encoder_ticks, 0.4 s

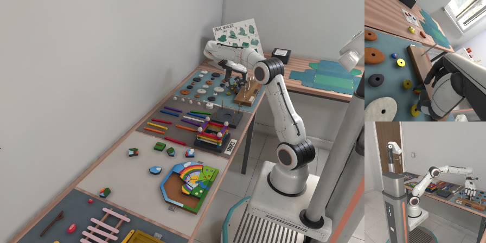R joints 34 33 68 -81 122 59, 453 -446 34, -18 7 -98, -74 -67 9, 7, tips 25 46 155, 25 87 156, 9 62 105, -14 57 94, -30 56 85. Torso joints 255. Camera 87 960 787, 38 -73 -57, -89 -46 -1
2440,2420,2819,1127,3441,2714,7,25,46,155,25,87,156,9,62,105,-14,57,94,-30,56,85,255

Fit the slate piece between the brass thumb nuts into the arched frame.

2439,2424,2834,1142,3418,2739,3,25,50,155,25,83,156,9,62,105,-14,57,93,-30,56,85,255
